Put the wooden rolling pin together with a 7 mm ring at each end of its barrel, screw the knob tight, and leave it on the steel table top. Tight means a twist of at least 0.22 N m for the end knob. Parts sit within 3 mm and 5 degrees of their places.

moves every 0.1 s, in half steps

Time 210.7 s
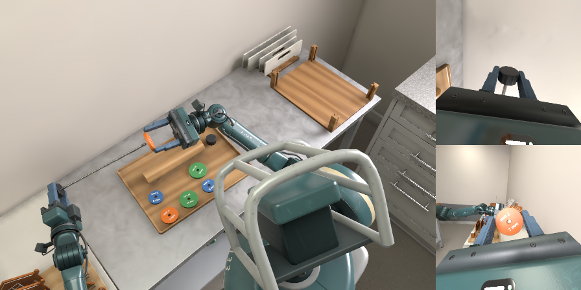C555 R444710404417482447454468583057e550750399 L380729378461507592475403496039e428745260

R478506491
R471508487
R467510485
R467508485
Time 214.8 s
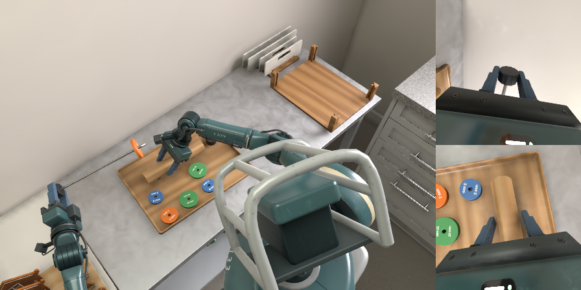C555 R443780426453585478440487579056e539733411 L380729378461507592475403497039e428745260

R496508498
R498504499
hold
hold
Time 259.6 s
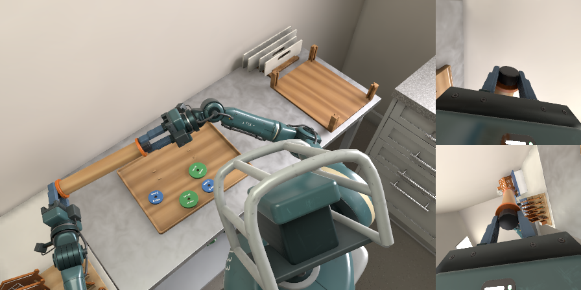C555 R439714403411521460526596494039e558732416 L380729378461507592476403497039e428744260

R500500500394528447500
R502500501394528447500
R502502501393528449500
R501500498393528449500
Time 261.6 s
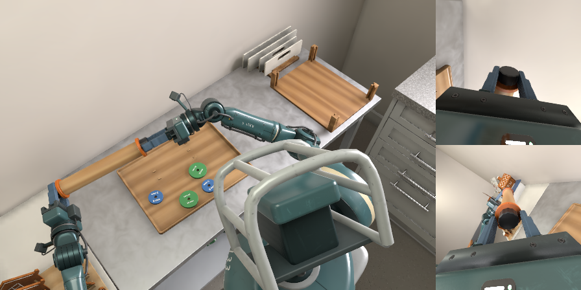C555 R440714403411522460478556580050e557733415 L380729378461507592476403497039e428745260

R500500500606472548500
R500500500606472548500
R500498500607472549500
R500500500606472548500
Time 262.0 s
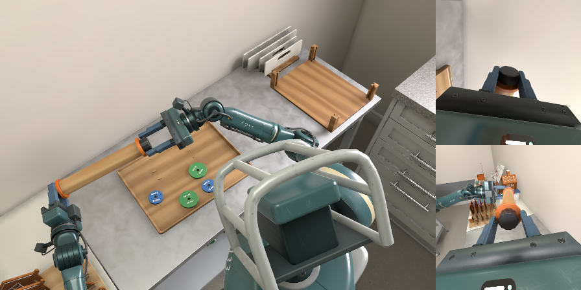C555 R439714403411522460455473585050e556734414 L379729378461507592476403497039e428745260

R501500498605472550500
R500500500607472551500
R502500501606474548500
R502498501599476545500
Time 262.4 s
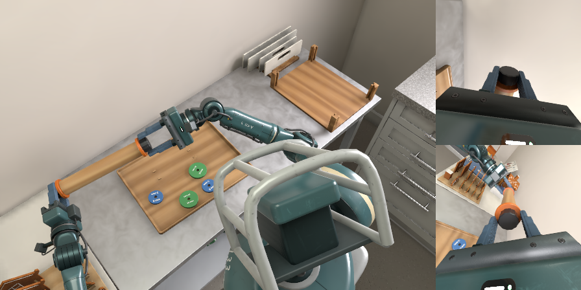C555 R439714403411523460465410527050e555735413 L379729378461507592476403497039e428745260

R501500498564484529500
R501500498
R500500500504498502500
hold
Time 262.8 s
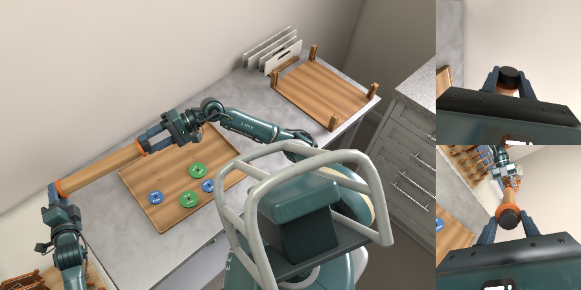C555 R440714403411523460476403498050e555735413 L379729378461507592476403497039e428745260

hold
R501500498460510481479
R501500498422520464500
R500498500409524457500e501502498
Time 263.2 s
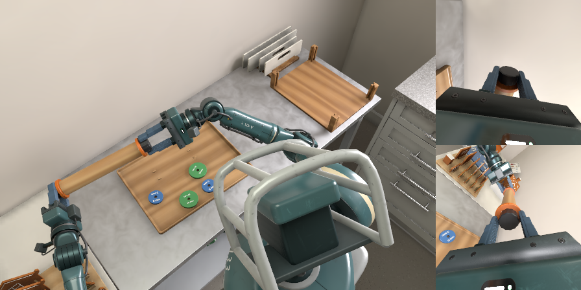C555 R439714403411523459465410527040e555735414 L379729378461507592476403497039e428745260

R500498500409524457500
R500500500407524458500
R500500500409526459500
R500500500418522462500
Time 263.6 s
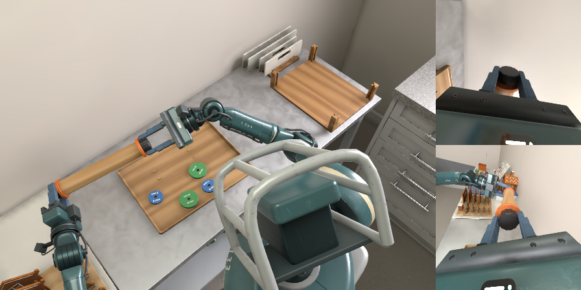C555 R439714403411522459454462580039e555735414 L379729378461507592477403497039e428744260

R500500500431520468500
R502500501446516474500
R502500501458514481500
R500500500469510486500
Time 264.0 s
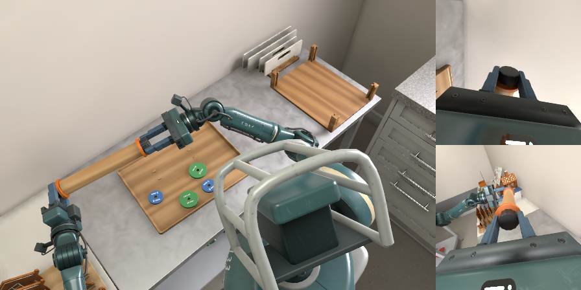C555 R440714403411522459460508591039e556734414 L380729378461507592476403498039e428744260

R500500500480508490500
R500500500489504494500
hold
hold
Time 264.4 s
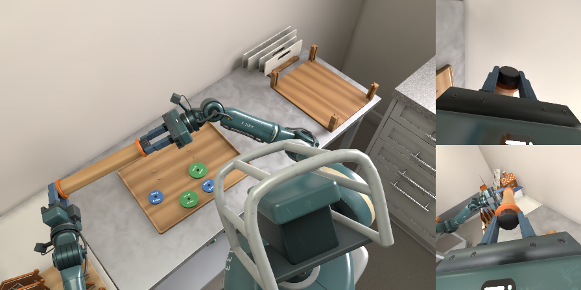C555 R440714403411522459463518591039e556734414 L380729378461508592476403499039e428744260

hold
R500500500498502499515
hold
hold
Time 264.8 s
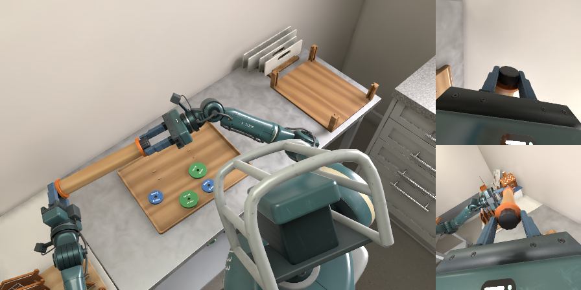C555 R439714403411522460463518591053e556734414 L380729378461507592476403497039e428744260

hold
R515496506500500500512
R537490515501500498500
R550472517509500491500
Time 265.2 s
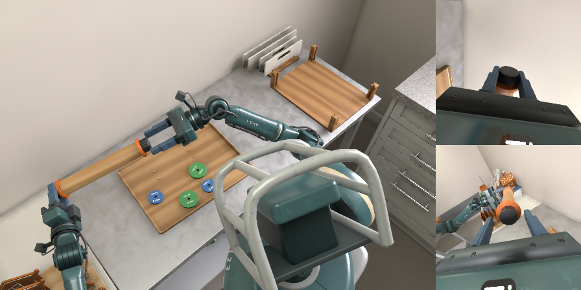C555 R444713405411523460464518591066e559733415 L379729378461507592476403497039e428745260

R546448511524498476500
R529434497535496464500
R507436486538496457500
R480452478541498456500
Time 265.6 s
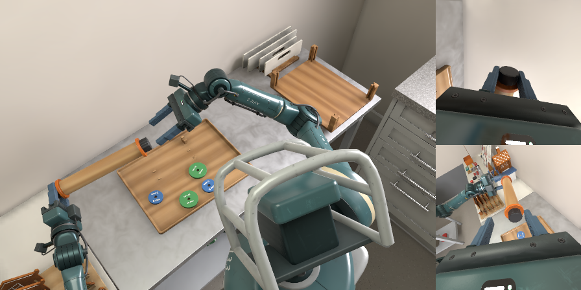C555 R449700404423555468464505593066e555716423 L380729378461507592476403497039e428745260

R450474470544498455500
R425500463540496458500
R407522458536496460500
R401536460535498464500
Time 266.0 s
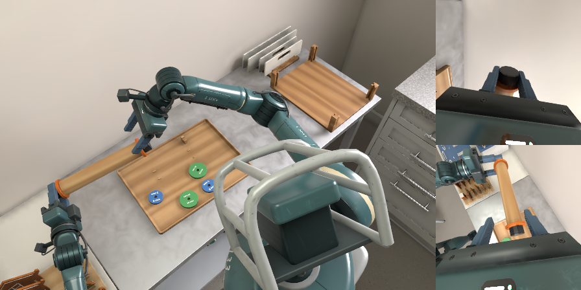C555 R432701396446583486461490592066e528696420 L379729378461507592476403497039e428745260

R400536459534498466500
R415530465529498470500
R436522471523498478500
R463514485513498489500
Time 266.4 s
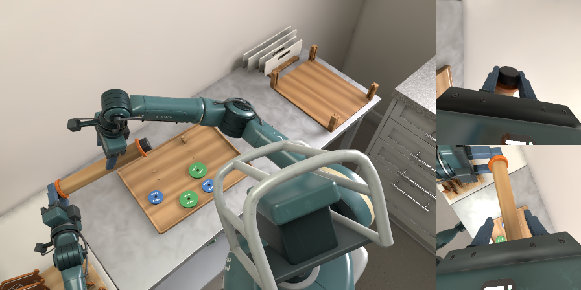C555 R415707389464593503457480588066e505685403 L379729378461507592476403497039e428745260

R485508494
hold
hold
R498500499500500500500
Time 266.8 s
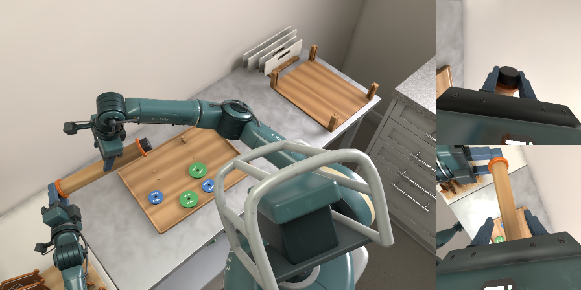C555 R414708389464593504457480588066e503684400 L380729378461507592476403497039e428744260

hold
hold
R496518500500498500500
R488536498
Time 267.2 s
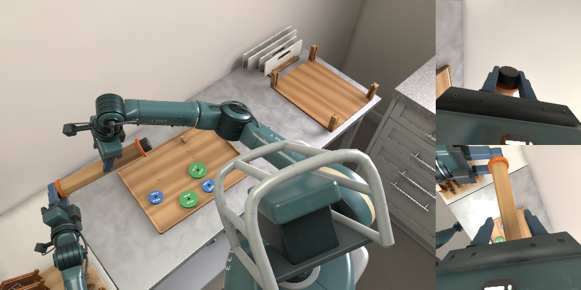C555 R413710389464593504456480588066e503684400 L380729378461507592476403497039e428744260

R483550498500498500500
R480550499500498500500
R485546499
R488534498500498500500
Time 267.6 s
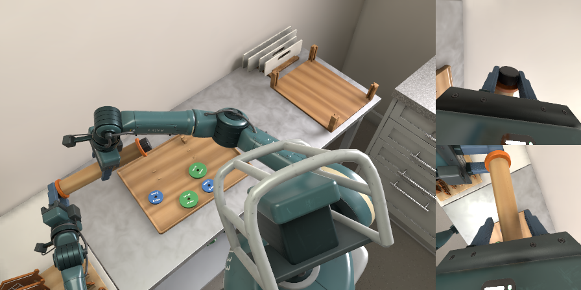C555 R410721389465594503455480587066e501689398 L379729378461507592476403497039e428744260

R491526500
R493516501500500500466
R497508501
R500504500
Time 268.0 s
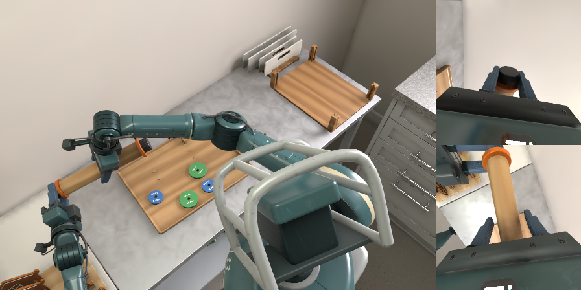C555 R408724389465594503455480587066e500691397 L379729378461507592476403497039e428744260

hold
hold
hold
hold
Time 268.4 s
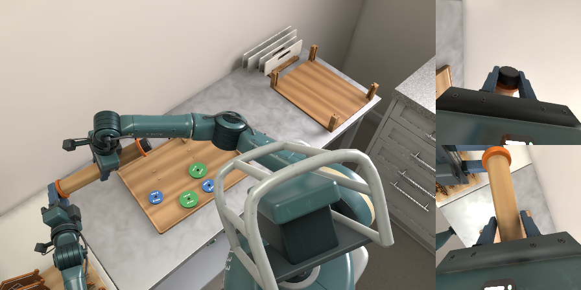C555 R408724389465594503455480587046e500691397 L379729378461507592476403497039e428744260

hold
hold
L500498500502500496531
hold
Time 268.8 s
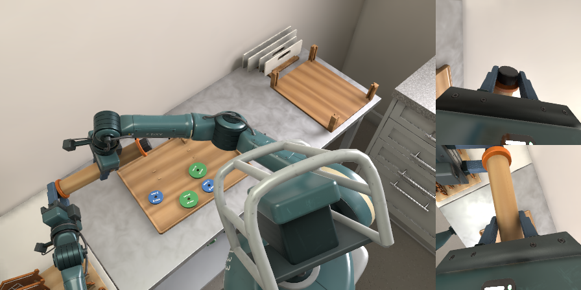C555 R409724389465594503455480587044e500691397 L379728378461507592476403497047e428744260

hold
hold
hold
hold
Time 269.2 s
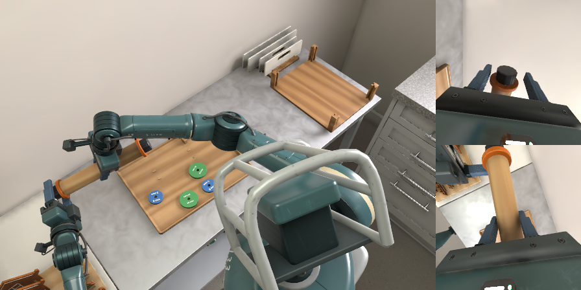C555 R408724389465594503455480587044e500691397 L379729378461507592475403496070e428744260

hold
hold
R504496500 L502500496
R524492510 L510498480
R548490525499504502500 L518496462
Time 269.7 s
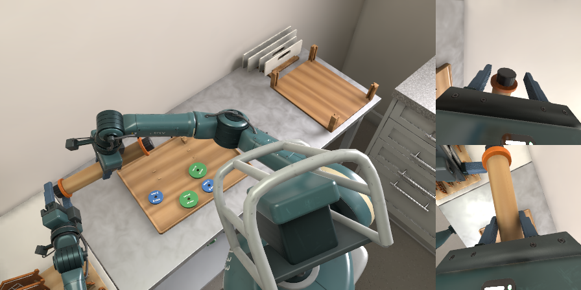C555 R412724391465594504455480587044e502691399 L381729375461507592475403496070e429745258

R573498547496514503500e561526565 L523496451
R588512561495522504500e579536573 L524494449
R591524572495530506500e592540570 L522496448
R591530577494536508500 L522494448
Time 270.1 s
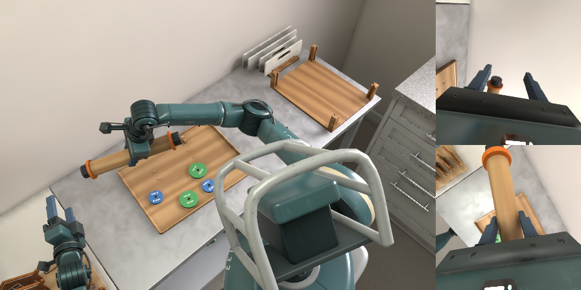C555 R430727404462592507472481594044e518698414 L386728364461507592475403497070e432745247

R590536578493538510500 L522496453
R588536577493538510500 L518496462
R588538577492538507500 L509498478
R588538577492536507500
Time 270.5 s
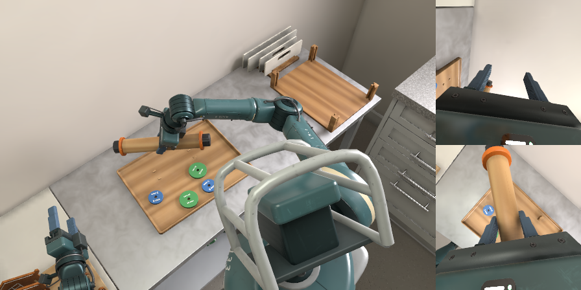C555 R449736421459590513501486599044e540706423 L388727357461507592475403496070e435745239

R588538577494536508500
R588538577494538508500 L500500500
R588536577494538508500
R589536576494538508500
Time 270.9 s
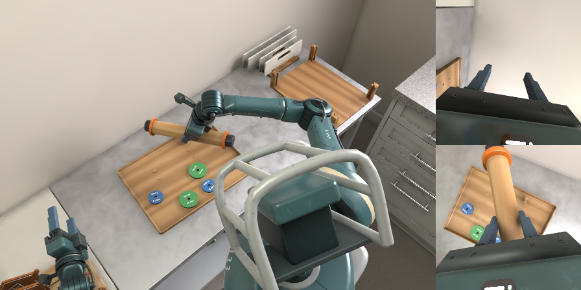C555 R468745438458588521530492595044e563710425 L388727357461507592475403496070e435744239

R589536576494536508500
R590538578494536508500
R588536577494538508500
R589536576494538508500
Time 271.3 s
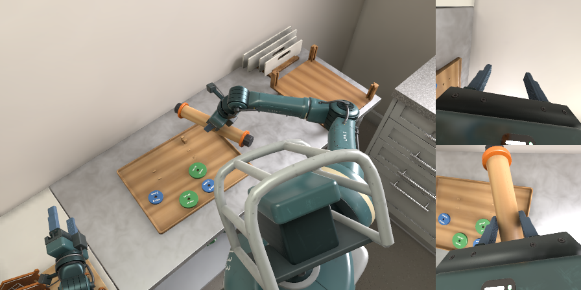C555 R487753454459587528555500583044e581710423 L388727357461507592475403497070e435744239

R589536576494538508500
R589536576494536508500
R583538570494534508500
R572542560494530508500
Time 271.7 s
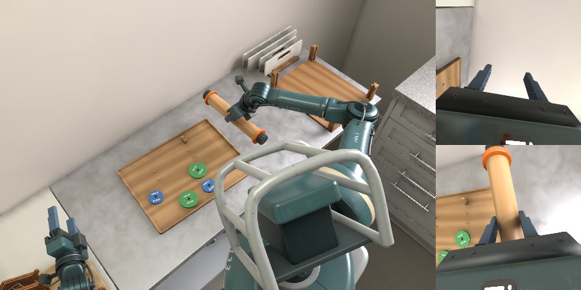C555 R506762470462586534575508566044e593708419 L388727357461507592475403497070e435744239

R546552537497520505500
R520558517499508502500
R505554503
R500542500
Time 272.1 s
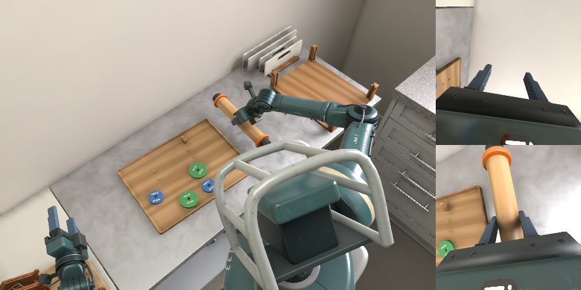C555 R510774474463586535579510561044e595710418 L388727357461507592475403497070e435744239

R501532498
R501522498
R501510498
hold
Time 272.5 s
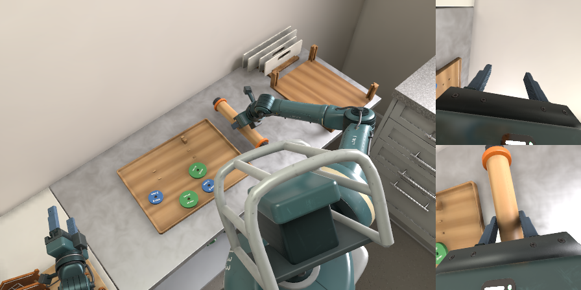C555 R510779474463586535579509561044e594712418 L388727357461507592475403497070e435744239

hold
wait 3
R500494500502502501500
hold
hold
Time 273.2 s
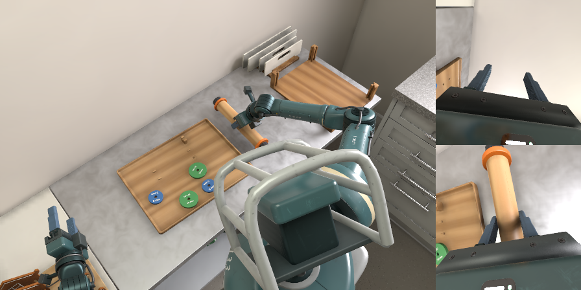C555 R510779474463586536579509560044e594712418 L388727357461507592475403497070e435744239

hold
R500500500
R500502500
R499504497
R501504498
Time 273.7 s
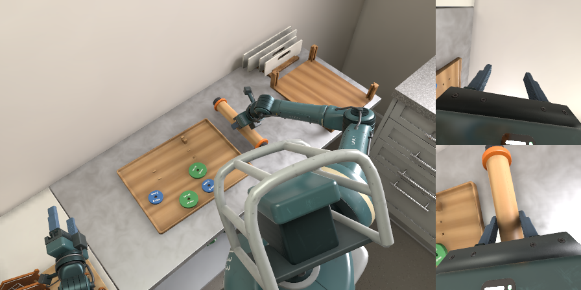C555 R510779474463586536579509560044e593712418 L388727357461507592475403497070e435744239

R501504498
R500502500
R500502500
R500504500
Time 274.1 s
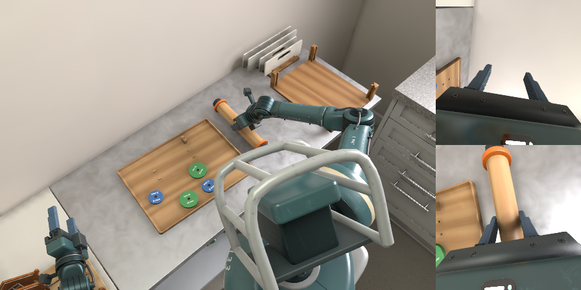C555 R510781474463586536579509560044e593713418 L388727357461507592475403497070e435744239

R501506498
R501498498
hold
hold
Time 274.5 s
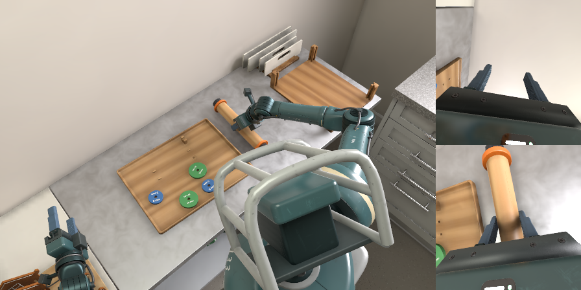C555 R510781474463586536579509560044e593713417 L388727357461507592475403497070e435744239

hold
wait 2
R500500500500500500518
hold
hold
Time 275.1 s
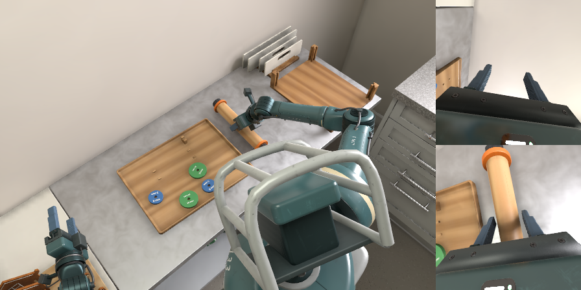C555 R510781474463585536579509560061e593713417 L388727357461507592475403496070e435744239

hold
R503496499498500499518
R512476490
R521452482
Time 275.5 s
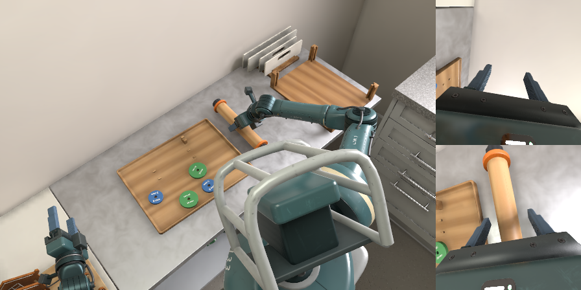C555 R512777473463586535579509560080e595712417 L388727357461507592475403497070e435744239

R530426473
R532408469
R530400473
R526402475
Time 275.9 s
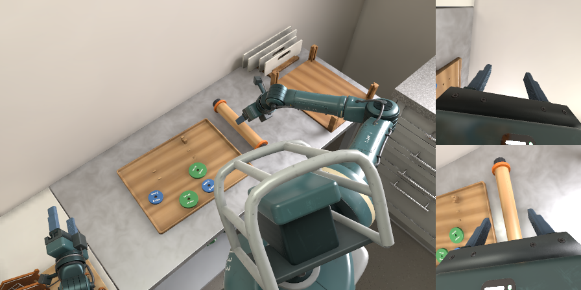C555 R518758467463586536579509560080e604700414 L388727357461507592475403496070e435744239

R519418481
R512442486
R505470494
hold
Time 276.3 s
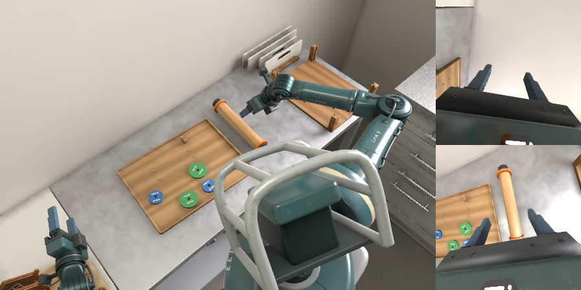C555 R521747464463586535579510560080e609694412 L388727357461507592475403496070e435744239

hold
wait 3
R499502502
hold
hold
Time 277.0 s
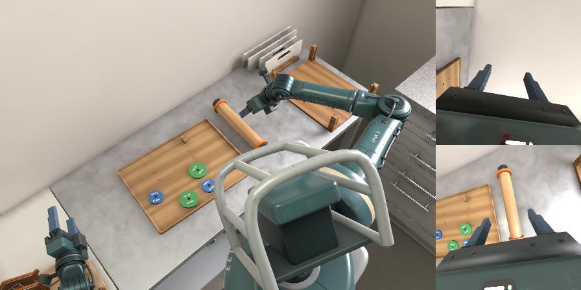C555 R521747464463586535579510560080e608694412 L388727357461507592475403497070e435744239

hold
hold
hold
hold
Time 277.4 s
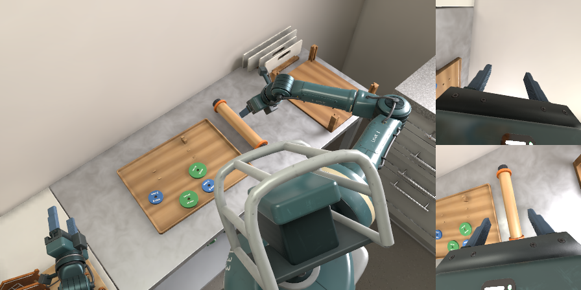C555 R521747464463586535579510560080e608694412 L388727357461507592475403496070e435744239

hold
hold
hold
hold
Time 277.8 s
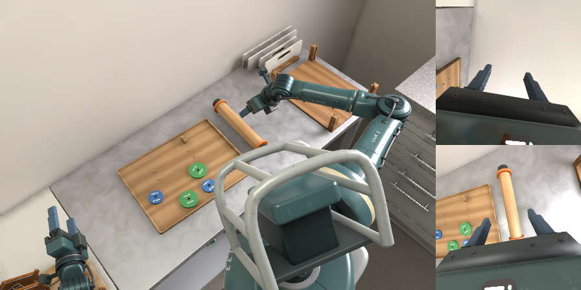C555 R521747464463586535579510560080e608694412 L388727357461507592475403496070e435744239

done
